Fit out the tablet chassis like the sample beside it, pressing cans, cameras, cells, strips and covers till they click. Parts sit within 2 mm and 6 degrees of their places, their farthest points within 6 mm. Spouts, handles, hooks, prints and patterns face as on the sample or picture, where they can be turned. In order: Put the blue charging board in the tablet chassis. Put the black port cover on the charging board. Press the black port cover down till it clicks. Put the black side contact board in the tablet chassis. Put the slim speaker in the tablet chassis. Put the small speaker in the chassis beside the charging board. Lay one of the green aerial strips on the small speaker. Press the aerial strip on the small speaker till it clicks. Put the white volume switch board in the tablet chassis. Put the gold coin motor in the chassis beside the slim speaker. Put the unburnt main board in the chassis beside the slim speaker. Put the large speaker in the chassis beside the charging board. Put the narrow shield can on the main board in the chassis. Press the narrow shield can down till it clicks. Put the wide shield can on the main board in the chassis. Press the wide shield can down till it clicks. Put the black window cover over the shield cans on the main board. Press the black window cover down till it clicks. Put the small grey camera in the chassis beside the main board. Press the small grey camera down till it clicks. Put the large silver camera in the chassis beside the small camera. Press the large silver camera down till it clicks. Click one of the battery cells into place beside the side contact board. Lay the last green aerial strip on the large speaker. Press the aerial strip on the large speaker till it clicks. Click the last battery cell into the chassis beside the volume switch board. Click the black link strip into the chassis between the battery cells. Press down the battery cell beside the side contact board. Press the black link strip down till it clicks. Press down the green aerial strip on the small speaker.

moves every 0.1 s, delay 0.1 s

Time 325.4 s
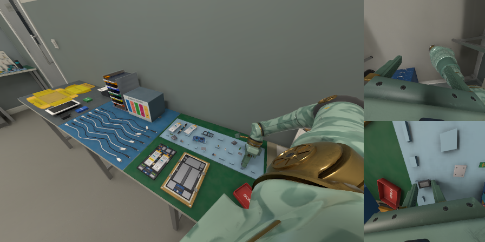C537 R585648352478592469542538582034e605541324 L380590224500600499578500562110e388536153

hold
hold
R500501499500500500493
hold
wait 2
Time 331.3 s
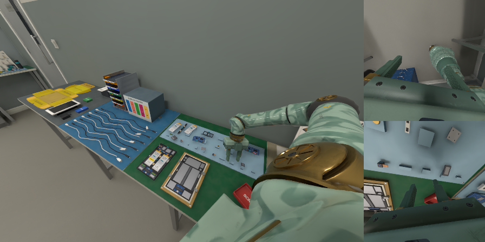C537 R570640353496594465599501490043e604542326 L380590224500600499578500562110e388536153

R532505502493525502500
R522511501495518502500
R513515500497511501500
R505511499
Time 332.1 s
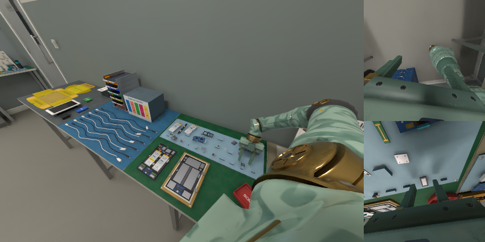C537 R585645354476588459587500450043e604545326 L380590224500600499578500562110e388536153

hold
R500499500
hold
hold
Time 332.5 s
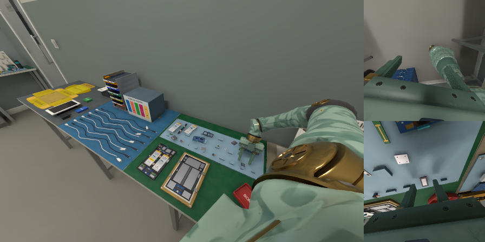C537 R585645354476588459587500450043e604545326 L380590224500600499578500562110e388536153

hold
R500501499500499500481
R499502499
R498506497
R498509496
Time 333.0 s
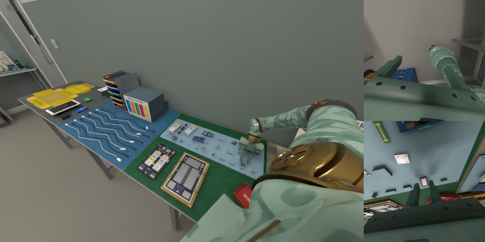C537 R585645354477588459587500451024e603545326 L380590224500600499578500562110e388536153

R498508495
R499505497
R499503498
hold
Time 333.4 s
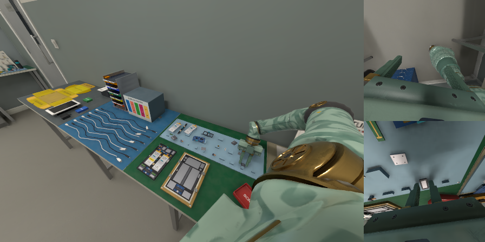C537 R584648352477588459587500451024e603547326 L380590224500600499578500562110e388536153

hold
R500500500
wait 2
R500500500501500500492
hold
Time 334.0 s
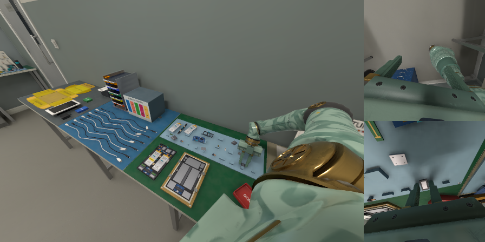C537 R584649352477588459587500451021e603547326 L380590224500600499578500562110e388536153

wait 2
R500499500
R501497500
R497488501
R490476501502500499500
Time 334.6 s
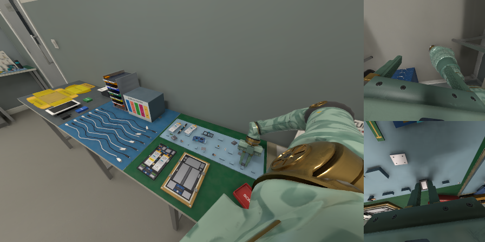C537 R584648352477589460587500451018e603547326 L380590224500600499578500562110e388536153

R479473500505500498500
R467482499507500496500
R456493499509500495500
R449498499510500494500
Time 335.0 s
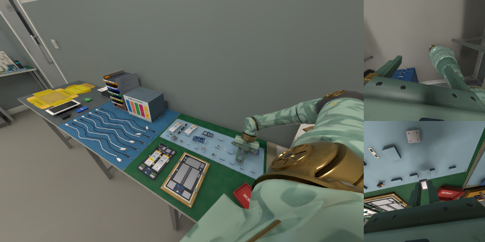C537 R574640352481592467587500451018e606538324 L380590224500600499578500562110e388536153

R446500499511501494500
R444500498512501494500
R445500497511500494500
R445500498511500494500
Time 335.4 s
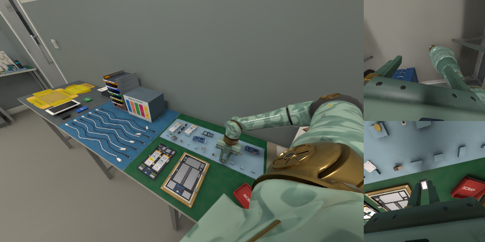C537 R551639351490598482587500451018e604541326 L380590224500600499578500562110e388536153

R450502500511501494500
R457504500510501495500e478529513
R467508499508500496500
R479514499505500498500
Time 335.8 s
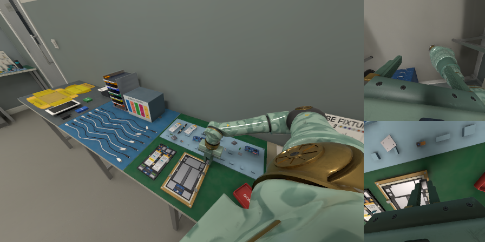C537 R533640350497600495587500450018e596554331 L380590224500600499578500562110e388536153

R490514499502500499500
R497508500
hold
hold
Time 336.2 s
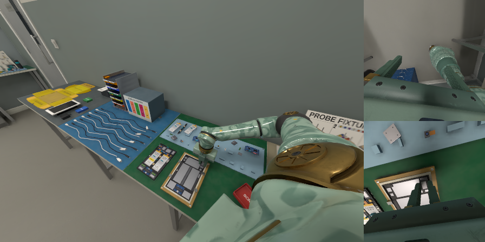C537 R527645350499600499587500450018e591560332 L380590224500600499578500562110e388536153

hold
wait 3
R500504499496500497500
R500508498493500494500
R500508498494500495500
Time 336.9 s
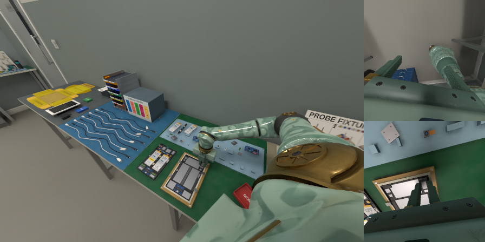C537 R527646350502600496587496450018e590561333 L380590224500600499578500562110e388536153

R500505499
R500502501
R500501503
hold
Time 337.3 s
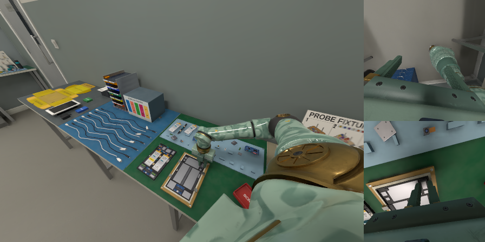C537 R527648350505600492587492451018e587564334 L380590224500600499578500562110e388537153

hold
R500501501
R500501500501500500504
hold
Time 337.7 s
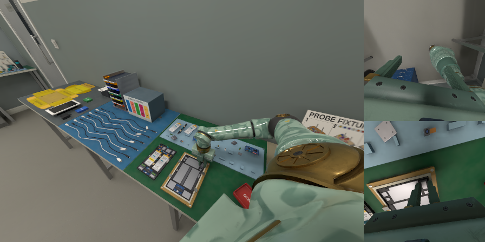C537 R527648350505600492586491451018e587564334 L380590224500600499578500562110e388536153

hold
hold
R500500500500499501500
R500497500504500504500
R500493499507500506508
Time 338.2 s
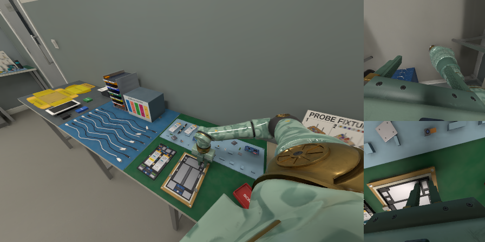C537 R527648350505600493587492451022e587564334 L380590224500600499578500562110e388536153

R501490499506500504500
R501490500
R500494500
hold
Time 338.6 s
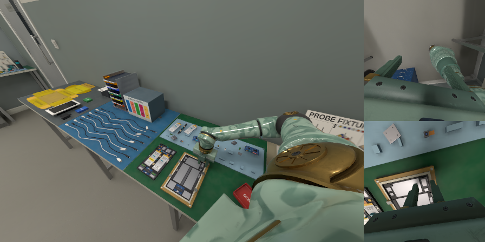C537 R527645350500600500587500450030e591560333 L380590224500600499578500562110e387536153

hold
hold
hold
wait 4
R505496503500501501500
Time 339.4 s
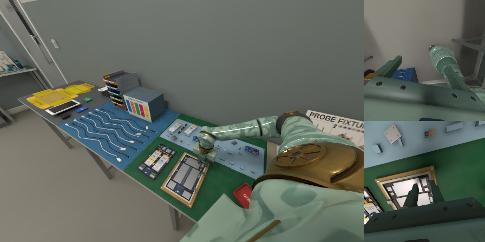C537 R527644350500600500587500450030e591560332 L380590224500600499578500562110e388536153

R511493508500502501500
R521494516500505500500
R529497521500506500500
R536499526500508500500
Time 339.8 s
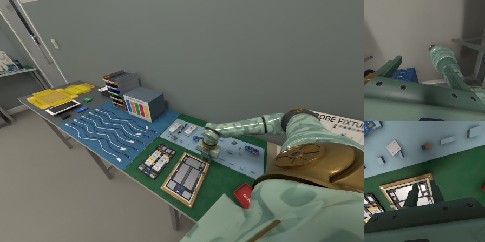C537 R533642355499600500584500446030e594557332 L380590224500600499578500562110e388536153

R540499528500508500500
R542500530500509500500
R541500530501509500500
R541500530501509500500
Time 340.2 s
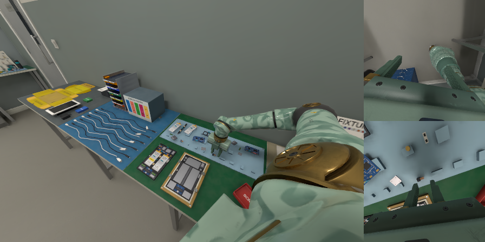C537 R550642367499600500577501437030e599550329 L380590224500600499578500562110e388536153

R541499530500508500500
R541499530500508500500
R541500530500509500500
R541500529501509500500
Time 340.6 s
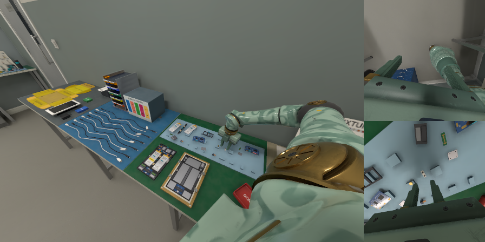C537 R566642379498600500569501428030e600548328 L380590224500600499578500562110e388536153

R541500529501509500500
R535502525501508500500
R529505521500506500500
R520510514500504499500
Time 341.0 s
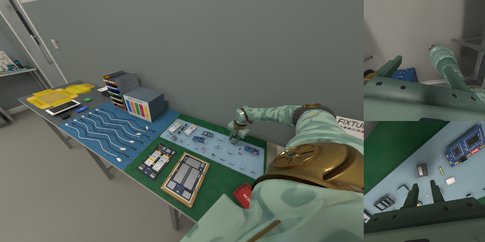C537 R582643391497600500560502420030e599551329 L380590224500600499578500562110e388536153

R511513508
R505509503501501499500
R501503501
hold
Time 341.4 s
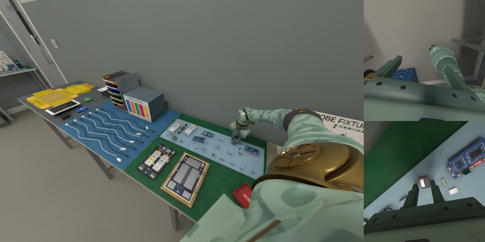C537 R586647394498600501557502418030e595557331 L380590224500600499578500562110e388536152

R500500500500500500500
R500500500
hold
hold
hold
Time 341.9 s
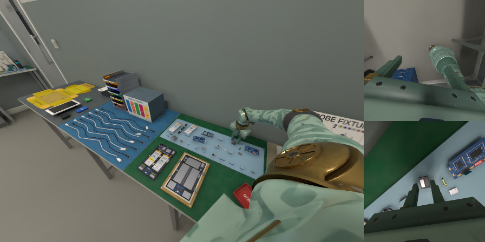C537 R586647394498600501557502418030e595557331 L380590224500600499578500562110e388536153

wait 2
R500503499
R500507499
R500508499
R500506500
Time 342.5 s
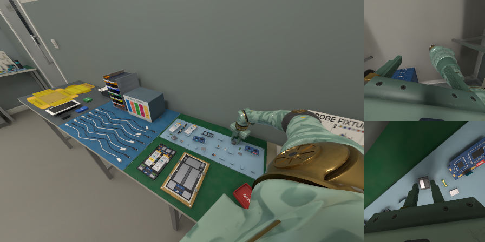C537 R586648394498600501557502418030e594558331 L380590224500600499578500562110e388536153

R500503500
R500501500
hold
hold
R500500500500500499493
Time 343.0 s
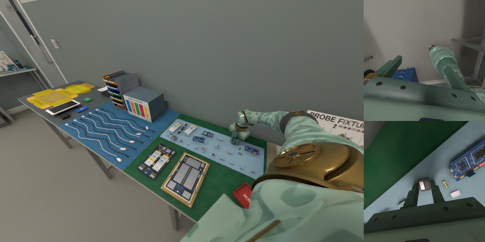C537 R586650394498600501557502418030e594559331 L380590224500600499578500562110e388536153

hold
R500500499500500500500
hold
R500499500
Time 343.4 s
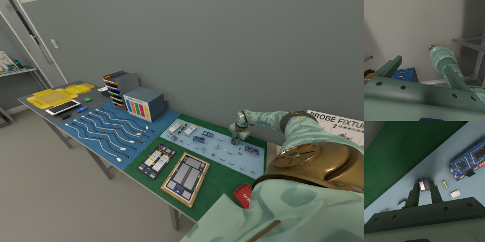C537 R586650394498600501557502418025e594559331 L380590224500600499578500562110e388536153

R500497500
R497489497500498500500
R493478493500495500500
R486477486500490500500
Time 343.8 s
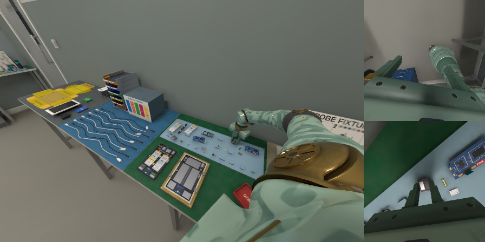C537 R585647393498600501559502419025e595557331 L380590224500600499578500562110e388536152

R476486477500483500500
R468495469499478500500
R463498464499475500500
R461499462499473501500
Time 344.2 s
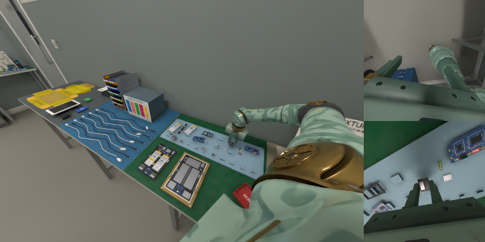C537 R575642383499600500577501437025e601548328 L380590224500600499578500562110e388536153

R461500461499472501500
R460501461499472500500
R460500462500472500500
R459500461500472501500
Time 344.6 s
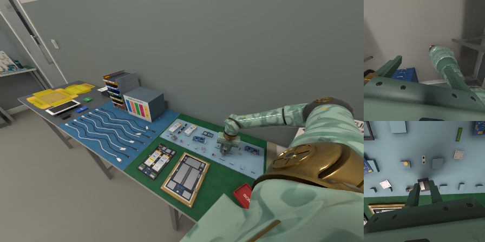C537 R559642366500600500596500472025e602545327 L380590224500600499578500562110e388536153

R460500461499472501500
R460500461499472500500
R461500462500473500500
R460500461500473500500
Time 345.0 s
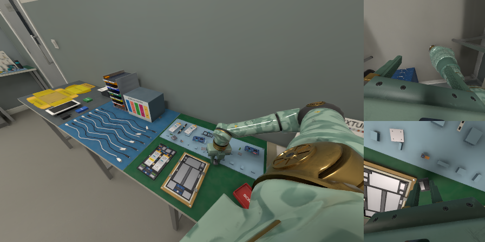C537 R542642350500600500599500513025e601549328 L380590224500600499578500562110e388536153

R460500461500473500500e484522509
R460499461500472500500
R460499462500472500500
R460500461499472500500
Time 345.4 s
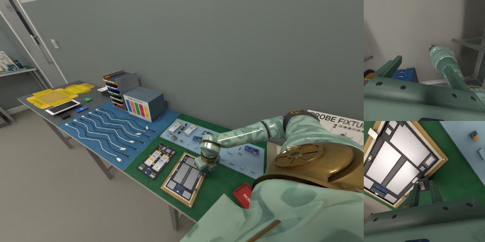C537 R526642334500600500586500550025e594558331 L380590224500600499578500562110e388536153

R460500461499472501500
R463500464499475501500
R469501469500478500500
R476504476500483500500
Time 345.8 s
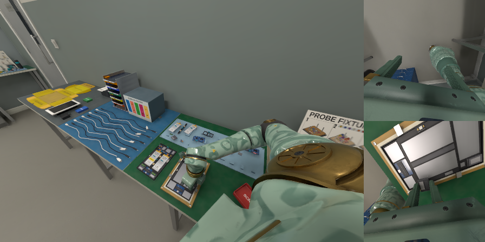C537 R510642318500600500561500579025e581570335 L380590224500600499578500562110e388536153

R485508485500490500500
R492508492500495500500
hold
R500500499
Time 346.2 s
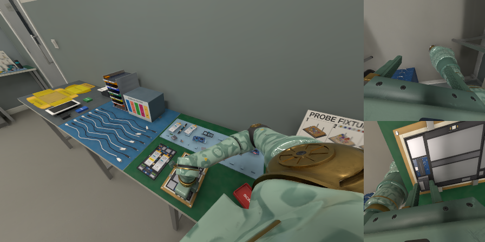C537 R505645313500600500550500587025e572576336 L380590224500600499578500562110e388536153

hold
hold
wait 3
R501505499497500500500
R502509499495500500500
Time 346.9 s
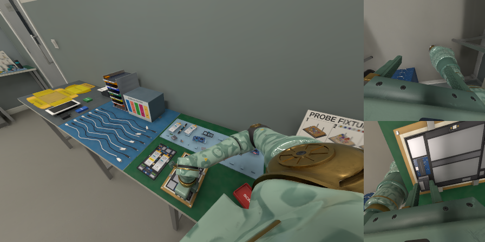C537 R505645313500600500550500587025e572576335 L380590224500600499578500562110e388536153

R501508500496500500500
R501505500
R500502501
R500501502
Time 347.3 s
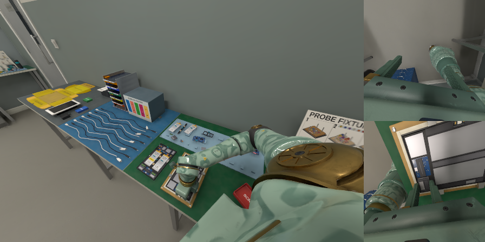C537 R505648312500600495550504587025e573577335 L380590224500600499578500562110e388536153

hold
R500501501501500500500
hold
R500501500501500500504
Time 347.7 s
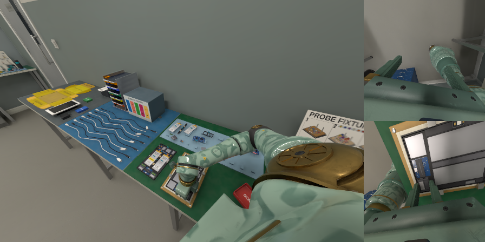C537 R505648313500600495550504587025e573577335 L380590224500600499578500562110e388536153

R501501499
R501501499501500500500
R501497499503500500500
R500493499504500500508
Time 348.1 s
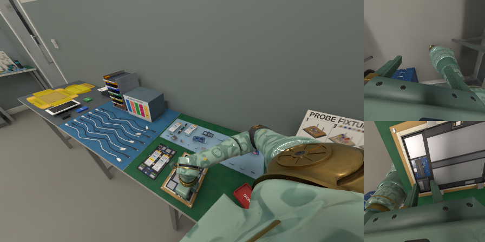C537 R505648313500600497550503587029e573577335 L380590224500600499578500562110e388536153

R500490499
R500490500
R500493500
hold
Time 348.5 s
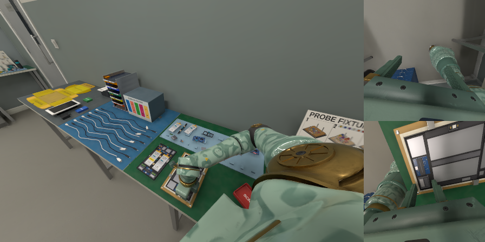C537 R505644313500600500550500587037e572576335 L380590224500600499578500562110e388536153

hold
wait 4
R506497504500497500500
R512494509501494500476
R521495517501490500500
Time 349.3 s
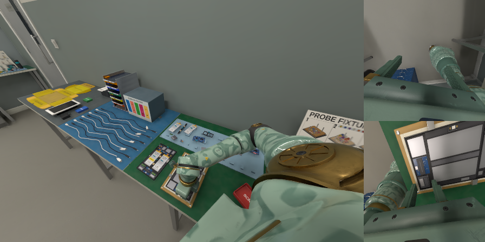C537 R506643313500600500548500588037e573575336 L380590224500600499578500562110e388536153

R530498523500486500500
R537499529500483500500
R541500532500481500500
R543500532500480500500
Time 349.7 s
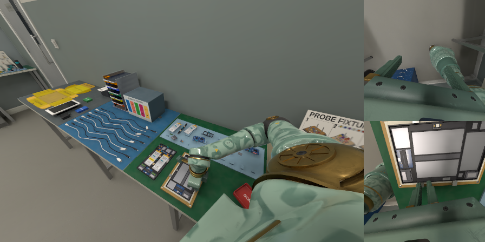C537 R517642322500600500531500595013e585565335 L380590224500600499578500562110e388536153

R542500532500480500500
R543499533500480500500
R542499533500480499500
R543500533501480499500
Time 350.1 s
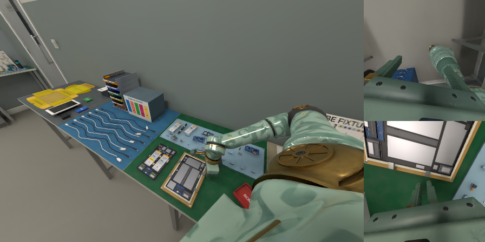C537 R534642336499600500503500600013e597552330 L380590224500600499578500562110e388536153

R542500532501480500500
R543500532500479500500
R543499533500479500500
R542500533500480500500
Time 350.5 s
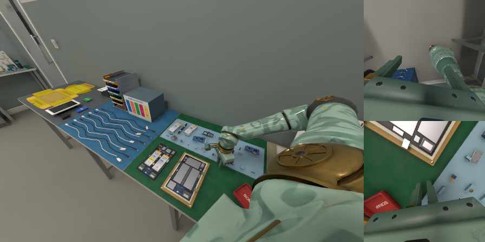C537 R552642350499600501474499596013e604543326 L380590224500600499578500562110e388536153

R542500533500480500500
R542499532500479500500
R542499532501479499500
R542499532501480499500
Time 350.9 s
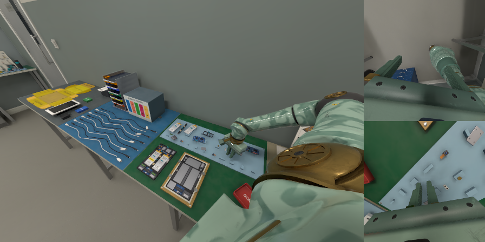C537 R569642364499600500447499585013e606539324 L380590224500600499578500562110e388536153

R540500531500480500500
R536502528500482500500
R529506523500485500500
R520511515500490499500
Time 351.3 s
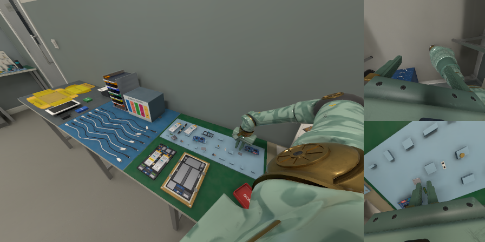C537 R585642377498600500426499567013e605541325 L380590224500600499578500562110e388536153

R513515509500494499500
R506511503501497499500
hold
hold
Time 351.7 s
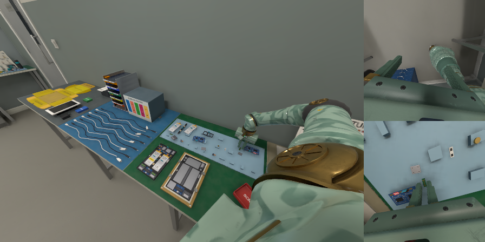C537 R591647382499600500419499559013e602546327 L380590224500600499578500562110e388536152

R500500500500500500500
hold
hold
hold
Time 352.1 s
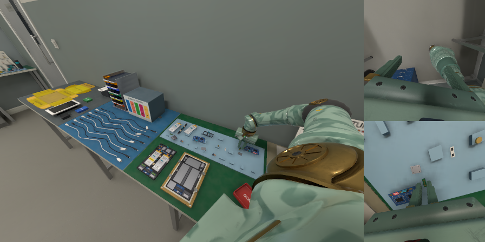C537 R592648382499600501419499559013e602546327 L380590224500600499578500562110e388536153

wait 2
R500503500
R500507500
R500508500
R500506500
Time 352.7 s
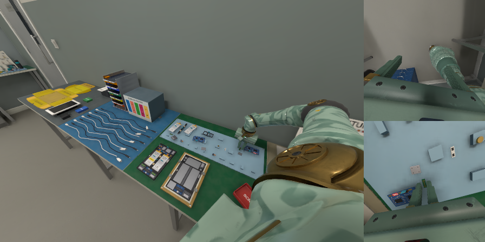C537 R591649382499600501419499559013e602547327 L380590224500600499578500562110e388536153

hold
R500501499
hold
hold
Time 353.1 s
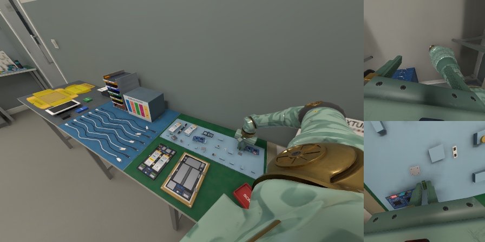C537 R591651382499600501419499559013e601548328 L380590224500600499578500562110e388536153

R500500500
hold
R500500500500499500494
hold
R500500500500500500500
hold
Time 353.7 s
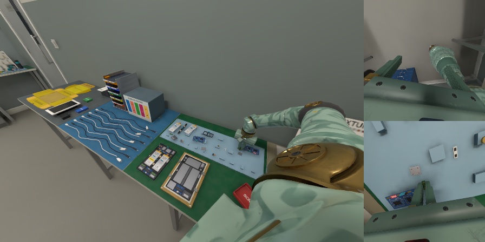C537 R592651382499600501419499559007e601548328 L380590224500600499578500562110e388536153

hold
R500498500
R499494499
R494482496500497500500
R488473491500493500500
R477478483500487500500
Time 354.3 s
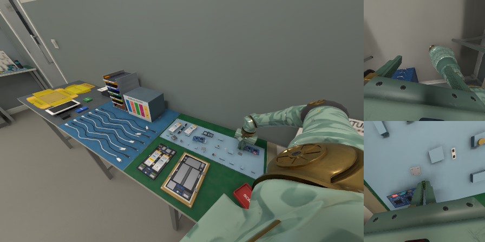C537 R591649381499600500419499558007e602546327 L380590224500600499578500562110e388536152

R467491475500482500500
R460498469499478500500
R456500466499476500500
R453500464499474501500
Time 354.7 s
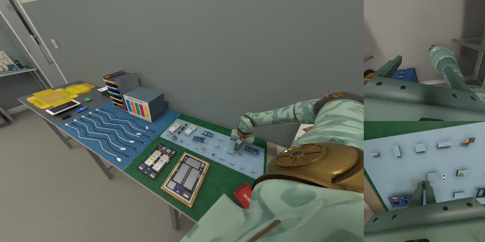C537 R578642372499600501407499536007e605539324 L380590224500600499578500562110e388536153

R453500463500474501500
R454500464500474500500
R453500464499474500500
R453500464499474500500
